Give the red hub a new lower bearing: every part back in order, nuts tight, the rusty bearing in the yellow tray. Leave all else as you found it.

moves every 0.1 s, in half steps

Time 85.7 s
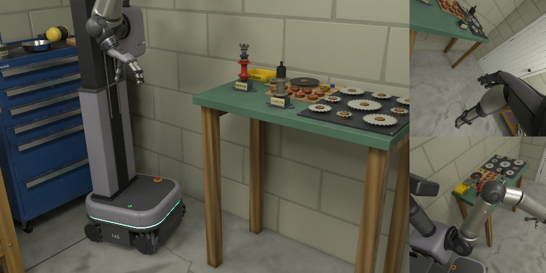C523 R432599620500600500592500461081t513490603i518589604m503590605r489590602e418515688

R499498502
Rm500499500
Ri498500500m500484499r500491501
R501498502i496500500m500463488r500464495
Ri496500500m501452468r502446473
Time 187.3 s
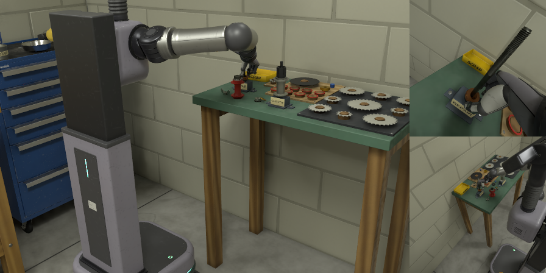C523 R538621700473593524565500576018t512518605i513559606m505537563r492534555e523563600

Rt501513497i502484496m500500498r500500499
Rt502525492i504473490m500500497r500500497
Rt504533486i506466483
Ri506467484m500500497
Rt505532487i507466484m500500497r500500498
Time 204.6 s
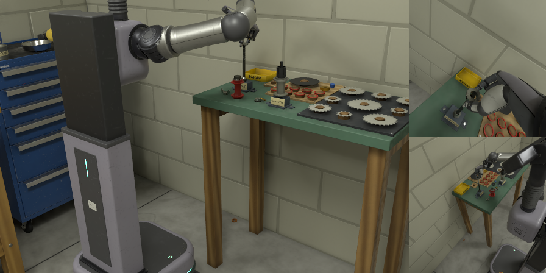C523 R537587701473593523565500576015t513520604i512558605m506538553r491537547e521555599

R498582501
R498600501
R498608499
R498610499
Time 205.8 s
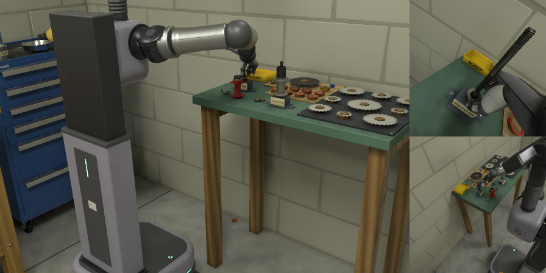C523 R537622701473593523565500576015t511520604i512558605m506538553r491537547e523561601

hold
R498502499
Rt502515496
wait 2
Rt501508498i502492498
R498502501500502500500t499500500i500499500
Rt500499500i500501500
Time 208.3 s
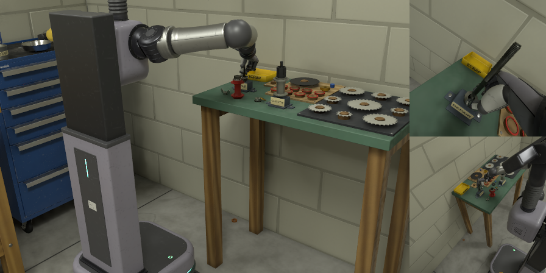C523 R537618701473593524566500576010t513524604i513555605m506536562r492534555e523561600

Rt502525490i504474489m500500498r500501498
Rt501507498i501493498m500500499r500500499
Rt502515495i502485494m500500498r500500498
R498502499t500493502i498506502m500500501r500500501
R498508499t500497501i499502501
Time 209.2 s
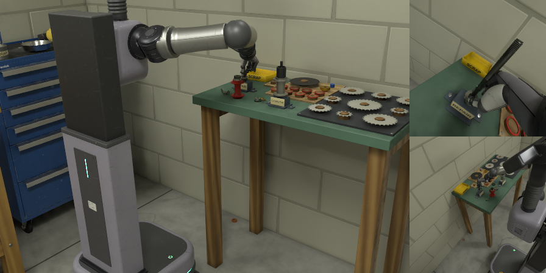C523 R538619701474593525566498575001t513529603i513550605m505536562r492534555e523561600

R501500502500500500500t499494502i499505501
Rt499493502i499506501
hold
Rt498494501i499504501
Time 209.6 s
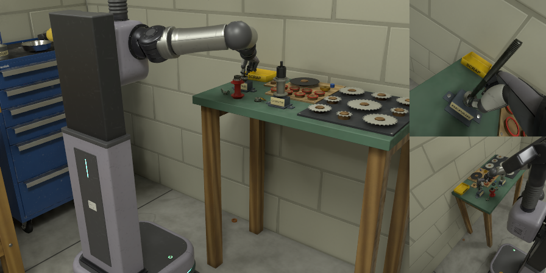C523 R538619701473593525566499575007t514526605i513555606m505536562r492534556e523562600

Ri500499500
R496502501t498494501i500499500
R494498500498500499500t499494500i500500499
R492492500498500501500t500497500
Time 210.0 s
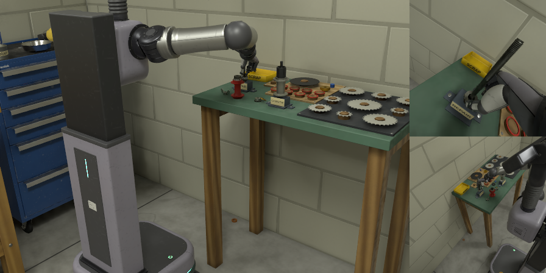C523 R538619701473593524566499576013t512520605i513555605m505536562r492534556e523562600

R492492500t500499500
R494494500t501502499i500501500
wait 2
Rt500501500
hold
Rt500504500i500497500
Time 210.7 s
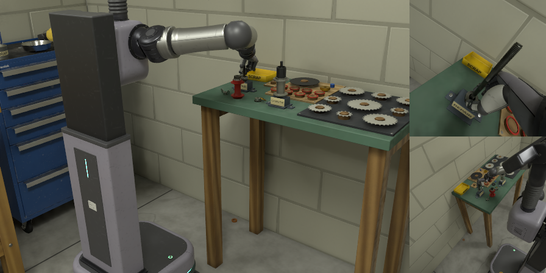C523 R537618701473593524566500575012t512522604i513556605m505536562r492534556e523562600

Rt501508498i501492498m500500499r500500499
Rt500501500i500500501m499500500r500499500
Rt501508498i501492498r500500499
Rt502520492i504480491m500500498r500500498
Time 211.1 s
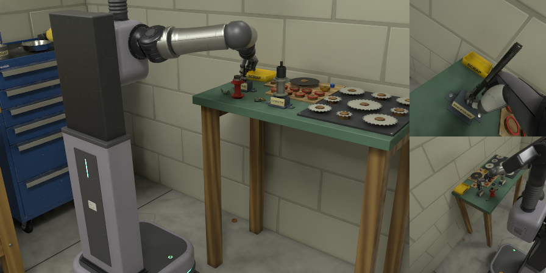C523 R537618701473593524566500575005t513527604i513552605m505536562r492534555e523562600

Rt504531485i506469483
R498500499t499493502i499504501m500500501r500500501
R496506499t499491503i499506502m500500502
R499514498t499490503i499507502
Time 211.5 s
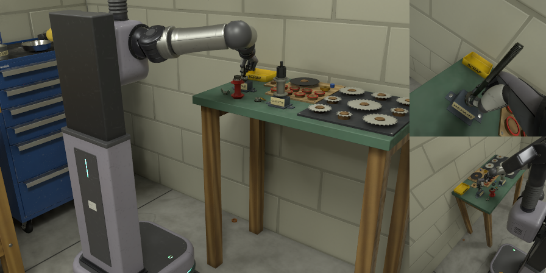C523 R537618701473593524566500576000t513531603i513550604m505536561r492534554e523562600

R496520499t499494502i499505501
R496524499t500499500
R496530499t500502500
R496534499t500502499
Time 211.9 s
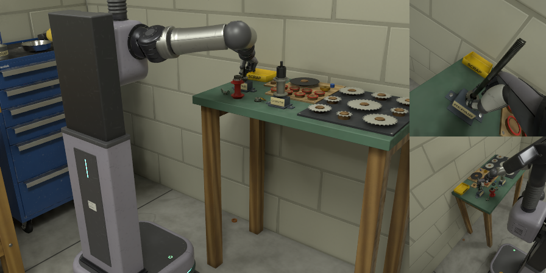C523 R537619701474593525566498575009t512523605i513553605m505537563r492534555e523562600

R497542497t500503499
R497548497
R497548497493500504500t500502499
R497548497t500509498i500495499m500500499r500500499
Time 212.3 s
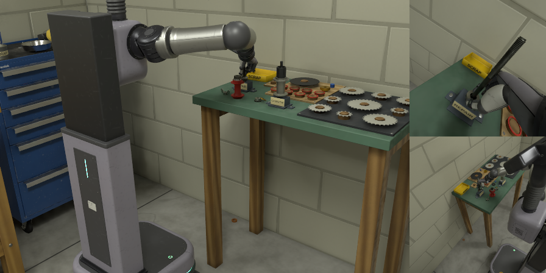C523 R537619701475593527566496575009t513524605i513553605m505537563r492534555e523562600

Rm500500498r500500498
hold
Rt499508498m500500498
Rr500500499
hold
Rm500500499
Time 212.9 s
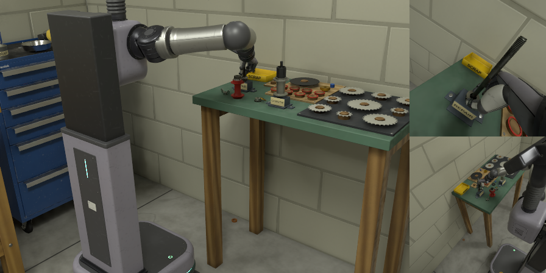C523 R537620701475593527565496575008t514524604i513553604m505537560r492534553e523562600

R495540496t499506499i500497500
R495532496t499501500i500501501m500500501r500500501
R495524496t498497500i499505501m500500502r500500502
R495516496t499496500i499506501
R497508497t498496500i498507502m500500502r500500502
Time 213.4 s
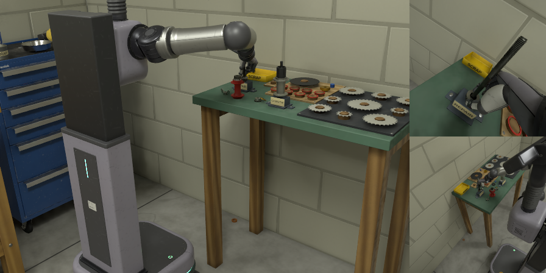C523 R537620701474593526566498575011t513522605i514554604m505537561r492534555e523562600

R497500497t499497500i498507502
R510494488t499499500i498507502
R528492477
R540488464i499504501
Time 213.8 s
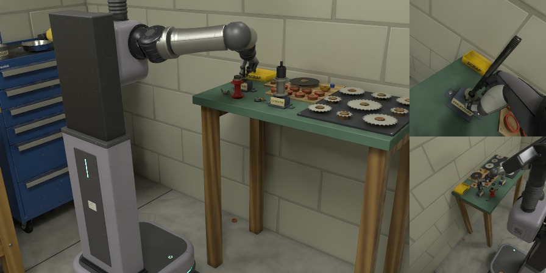C523 R537619699473593524566500576017t512519605i512560606m505537562r492534556e522563598

R544482457i500499500
R539474447505500506500i500497499
R533468439513500514500i501497499
R518464430518500522500
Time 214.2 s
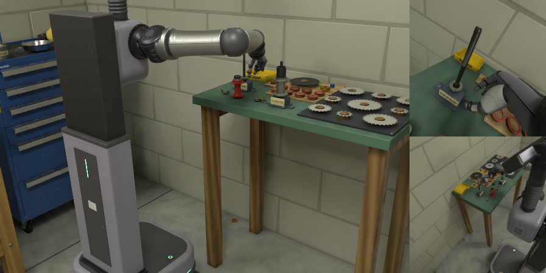C523 R545615690470592526566501575016t512519605i512559605m505537562r492534556e519566591

R501464425524500526500
R479470423522500525500
R459476425519500520500
R446484428516498517500
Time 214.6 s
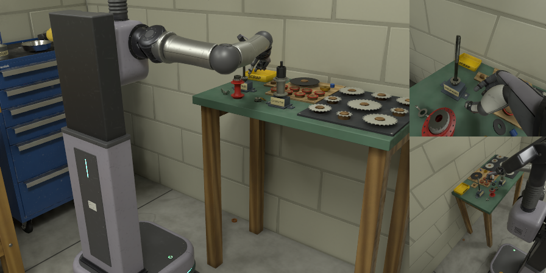C523 R543610678458583537566500575016t512519605i513559605m505537562r492534556e511577578

R441488431512498516500
R453492447509500511500
R472496469504500507500
hold
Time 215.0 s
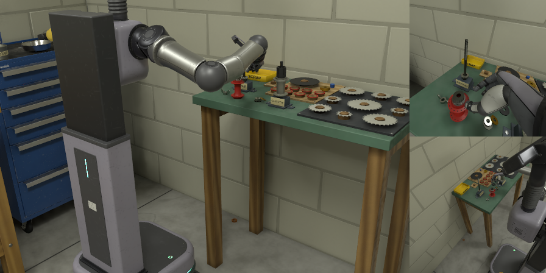C523 R535608668452577542566500575016t512519605i513559605m505537562r492534556e500587571

hold
hold
R499500502
Rt500499500i500502500m500500501
Rt500491501i500511502m499502513r500499506
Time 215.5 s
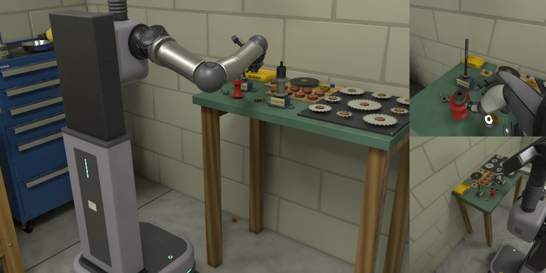C523 R535608668451577542566501576016t512519605i513559605m505537563r492534556e500587570

Rt500480501i500522501m498516533r499503525
Rt501474499i503525499m498536540r498528544
Rt501478498i503519497m499545529r498551540
Ri504510498m500539512r499551522
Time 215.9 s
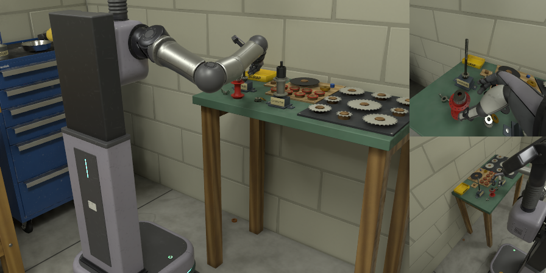C523 R535608668451577542566501576059t512499605i514582606m503558600r491544591e500587570

Rm500523502r499530504
Rt500498499m500511499r500514498
Rr500507499
hold
